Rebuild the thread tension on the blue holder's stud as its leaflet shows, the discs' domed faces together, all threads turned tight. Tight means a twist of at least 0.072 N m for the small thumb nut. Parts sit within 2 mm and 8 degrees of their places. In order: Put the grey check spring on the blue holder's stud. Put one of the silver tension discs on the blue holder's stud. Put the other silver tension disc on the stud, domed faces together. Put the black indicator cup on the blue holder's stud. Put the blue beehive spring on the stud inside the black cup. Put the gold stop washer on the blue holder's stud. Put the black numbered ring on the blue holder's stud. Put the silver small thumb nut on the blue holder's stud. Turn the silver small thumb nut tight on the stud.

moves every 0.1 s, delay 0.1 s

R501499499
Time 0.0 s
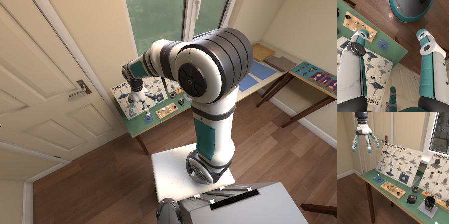C556 R459647358500600500403500476158t500410647i585472647m553573647r447573647l415472647e517531293

Ri502499499l498499499
Ri510497495l490497495
Ri519494489l481494489
Ri518494489l482494489
Ri516495489l484495489
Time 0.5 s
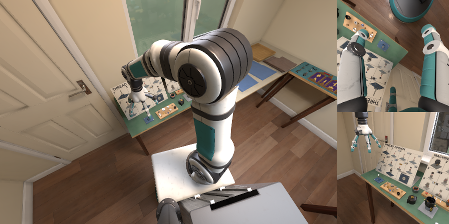C556 R459647358500600500403500476158t500410647i598468640m553573647r447573647l402468640e517531293

Ri512496491l488496491
hold
hold
R503501500500502500500
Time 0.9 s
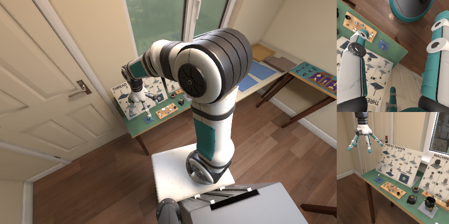C556 R459647358500600500403500476158t500410647i612463629m553573647r447573647l388463629e517531293

R508509506500511500500t500504500m498497500r502497500
R514520513500523500500t500507500m496494500r504494500
R519530519500533500500t500510500m494492500r506492500
R521535522500538500500t500510500m494492500r506492500
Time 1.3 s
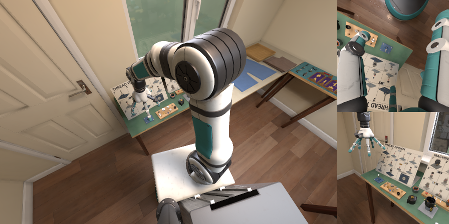C556 R463653362500600500400500499153t500416647i613463629m550568647r450568647l387463629e516532296

R521539522501540500500t500509500m494492500r506492500
R521540521501541500500t500507500m494491500r506491500
R520541519501541500500t500505500m494491500r506491500
R518541519501541500500t500505500m494491500r506491500
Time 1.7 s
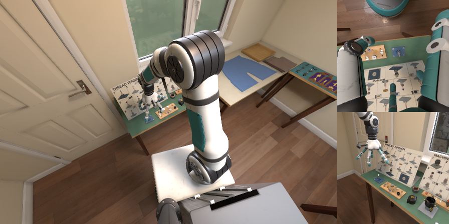C556 R471670372500600499417501556128t500427647i613463629m542558647r458558647l387463629e513538307

R516542516501540500500t500506500m493491500r507491500
R515541514501538500500t500507500m493491500r507491500
R512535511501532500500t500508500m493491500r507491500
R508526507501524500500t500508500m493491500r507491500
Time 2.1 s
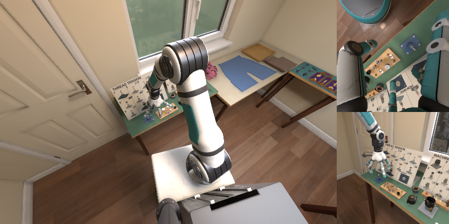C556 R478688378501600500461501592106t500434647i613463629m534547647r466547647l387463629e510546320

R505515503501513501500t500508500m493491500r507491500
R503506501t500508500m494491499r506491499
R502501499500501500500t500509500m497496500r503496500
R501499499t500510500m498497499r502497499
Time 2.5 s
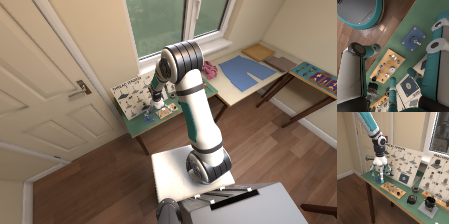C556 R479694380500600500477500597082t500444647i613463629m527537647r473537647l387463629e509550325

Rt500510499
Rt500504499m497496499r503496499
Rt500513496i498501502m492489496r508489496l503501502
Rt500502500i500501500m500500499r500500499l500501500
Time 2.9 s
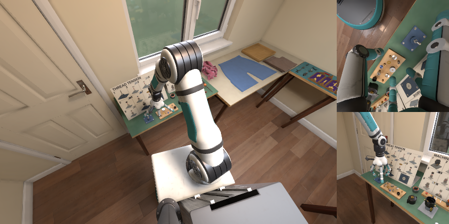C556 R479694380500600500478500598070t500454646i613463629m525534646r475534646l387463629e508551325

R502499499t500501500i500500499m502503500r498503500l499500499
R502498499i501499499
R502498499i501499499
hold
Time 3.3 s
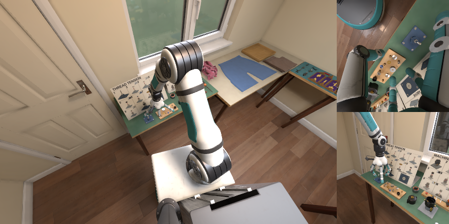C556 R479694380500600500478500598069t500457646i613463629m525534645r475534645l387464629e509550325

hold
R501499499
R501499503500496500500t500503496m498497496r502497496
R502499510500489500500t500507492m496494492r504494492
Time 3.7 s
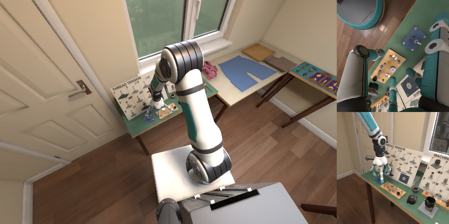C556 R479694380500600500477500597070t500457646i611464631m525535645r475535645l387464629e509550325

R503500518500483500500t500510489m494492489r506492489
R504501523500479501500t500510491m494492491r506492491
R503505523500476501500t500509495m494492495r506492495
R503513520501475500500t500507498m494491498r506491498
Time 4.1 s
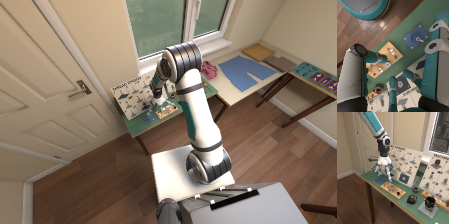C556 R480694388500600499452500588047t500469634i611464631m518525634r482525634l387464629e509553328

R503521515501475500500t500504499m494492499r506492499
R502525509500474500500t500503499m494491499r506491499
R501525505500475500500t500504500m497496500r503496500
R501523502501478500500t500506500m497496500r503496500
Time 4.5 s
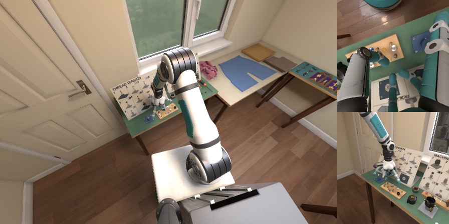C556 R481704394500600499423501564027t500475633i611464631m511516633r488516633l387464629e508561335

R501519501501482501500
R501515500500485501500t500505500
R501510499500490500500t500503500
R501505500t500503498i501500499m498497498r502497498l502500502
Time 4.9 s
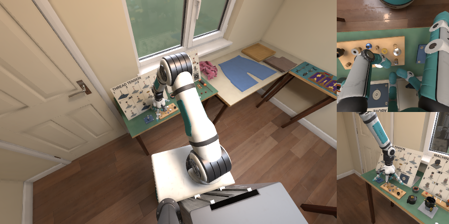C556 R481712395500600499409500542018t500481633i611464631m510513633r490513633l387464629e506567339

Rt500501500i502500498m499500500r501500500l501500500
R501500499t500502500m500501500r500501500
Rt500501501i503499497m501501501r499501501
Rl496499496
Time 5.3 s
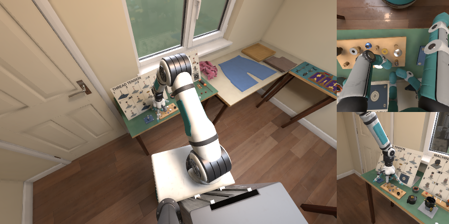C556 R481713395500600500408500540016t500483632i610464632m509513632r491513632l390464632e506568340

Rl496499496
R499502498
R495509496l496499496
R494513495l496499496
R497513497
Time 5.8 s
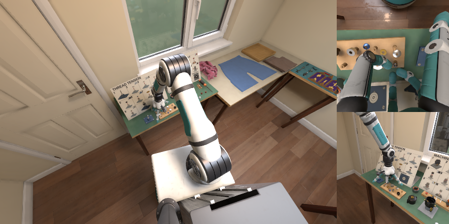C556 R480715394500600500409500541016t500484633i611464631m509513633r491513633l390465632e505569340

R501509499
hold
hold
R501499499t500502500i502499498m499499500r501499500l497499497
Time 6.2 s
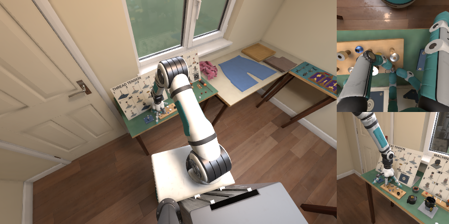C556 R479719393500600500409500540016t500484633i611464631m509513633r491513633l390465632e504572341

Rt500505500m497496500r503496500
Rt500505500
Rt500505500i501500499m497496500r503496500
Rt500505500r500500499
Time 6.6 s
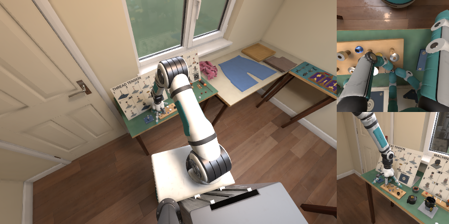C556 R479719393500600500409500541009t500488633i613463629m508510633r492510633l390465632e504572341

Rt500501498m499499498r501498498
Rt500502497i498501502m498498497r502497497l500499500
Rt500501498i497501503l502500501
Rt500501499i496501503r503498498l502501502
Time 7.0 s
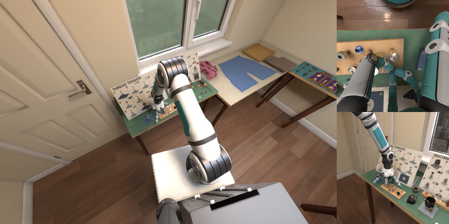C556 R479719393500600500409500540008t500489632i611464631m507510633r492510633l390464632e504572341

Rl502501502
Rm499499499l504501503
R501498499i496501503l502500501
R501491499i495502504
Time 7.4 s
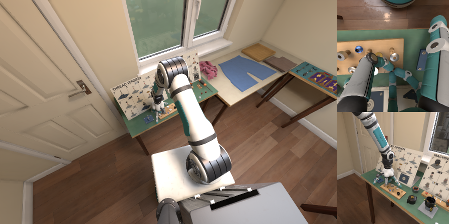C556 R479719393500600500409500540007t500489632i607465634m507509633r492510633l393465634e504572341

R500482499l502501501
R494472495501498500500l504502503
R486469488500497500500
R475476480500497500500
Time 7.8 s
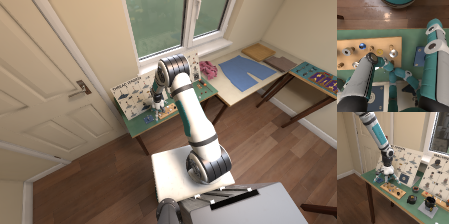C556 R478713392500600500408500540007t500489632i602467638m507509633r493510633l396466636e504567338

R468487475500497500500
R466494473500497500500
R469498475499497500500
R477502481499497501500
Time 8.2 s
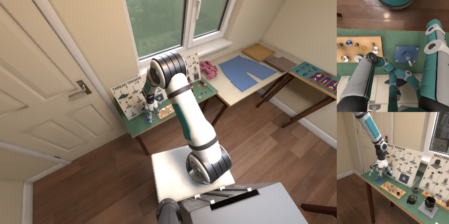C556 R465706383500600501406500535007t500489632i602467638m507509633r493510633l398467638e498562331

R485504488500498501500
R494504494
R499502498
hold
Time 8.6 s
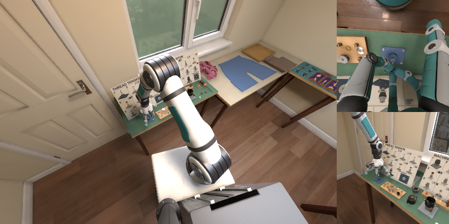C556 R458707378500600500405500533007t500489632i602467638m507509633r493510633l398467638e494563329

hold
hold
R501501500r501498499
R501503501
R501504500
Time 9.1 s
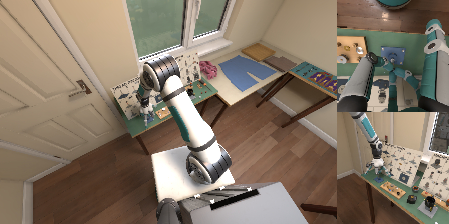C556 R457708378500600500405500533007t500489632i602467638m507509633r493510633l398467638e494563329

R501504500
R501504499
R501504499
R501504499
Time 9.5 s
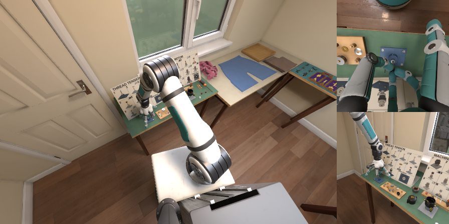C556 R457710378500600500405500533007t500489632i602467638m507509633r492510633l398467638e493565330

R501505499
R501505499
R501504499
R501504499
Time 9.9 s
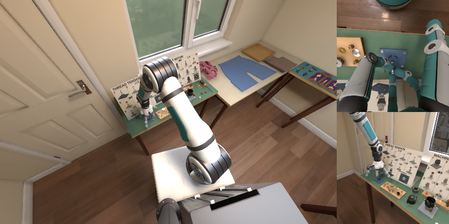C556 R457713378500600500405500533007t500489632i602467638m507509633r492510633l398467638e493567331

R501504499
R502505499
R502505499i498500501m499498499l501500501
R501505499t500502499r502498498
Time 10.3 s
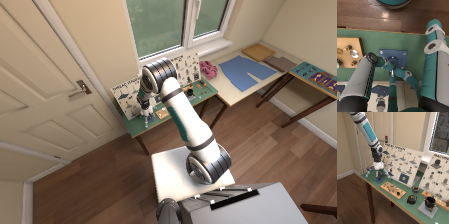C556 R457715378500600500405500533007t500489632i602467638m507509632r492510633l398467638e492568331

R501504499i498501501r503498498l502501501
R502504499i498501501
R502504499i498501501l502501501
Rl502500501
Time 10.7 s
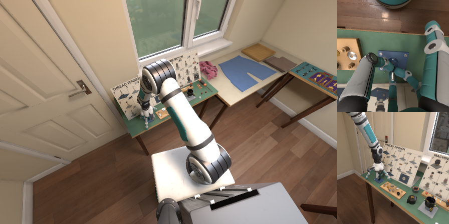C556 R457717378500600500405500533007t500489632i599468639m507509633r493510633l401468639e492570332

Ri499500501
R501500499
hold
Rt500501499r501498499
Rm499500500r501499500
Rt500499500m500501500r500501500
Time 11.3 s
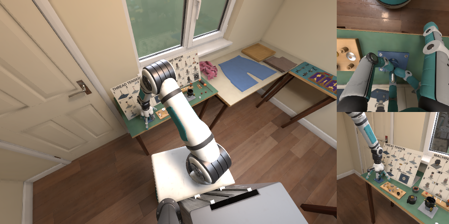C556 R457718378500600500405500533007t500489632i598468641m507509632r493510633l402468640e491570333

Rm501501500
Rt500499500m501501500r499501500
Rt500499500m501501500r499502500
Rt500497500m502503500r498503501
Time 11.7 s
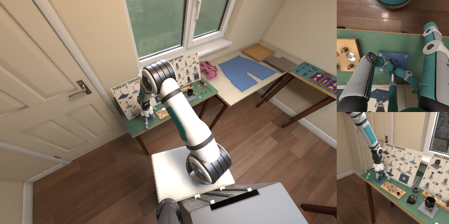C556 R457718378500600500405500533009t500488632i598468641m508510633r492510632l402468640e491570333

Rt500493500i505498496m504505500r495507501l495499497
Rt500493500i510497493m504505500l490497493
Ri512496491r498503500l489497492
Ri510497493m501502500l491497493
